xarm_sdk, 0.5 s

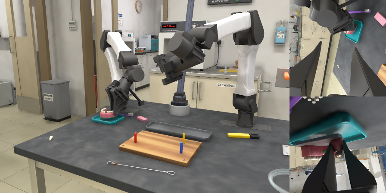R 223 -236 36, 62 -31 -72, 44 90 -1, 17. L 245 -11 230, -28 -87 -41, 4 42 -91, 52. Camera 1102 282 348, -90 -38 -23, -39 92 0
right.set_servo_cartesian([223.2, -235.8, 35.6, -179.1, 44.0, 154.5])
right.set_gripper_position(195)
left.set_servo_cartesian([244.6, -10.6, 230.5, -114.6, -4.8, 164.2])
left.set_gripper_position(592)

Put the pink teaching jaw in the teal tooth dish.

right.set_servo_cartesian([229.5, -233.7, 22.4, -179.2, 45.1, 154.7])
right.set_gripper_position(82)
left.set_servo_cartesian([244.5, -10.7, 230.6, -114.6, -4.8, 164.2])
